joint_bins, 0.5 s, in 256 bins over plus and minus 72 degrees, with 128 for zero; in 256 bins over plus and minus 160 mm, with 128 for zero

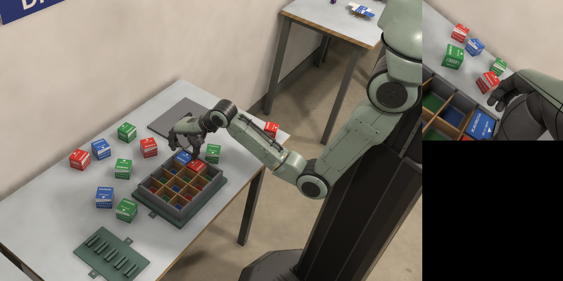R joints 67 8 106 -5 -77 7, 297 -501 89, -1 -1 -100, 27 -96 1, 62, tips 20 15 149, 31 95 150, 8 96 150, -13 50 71. Torso joints 699. Base. Camera 987 362 1189, -50 -53 -69, -78 62 9

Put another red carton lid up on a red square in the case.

143 119 143 124 122 138 150 128 128 128 128 128 128 128 128 128 128 126 132 128 128 128 128
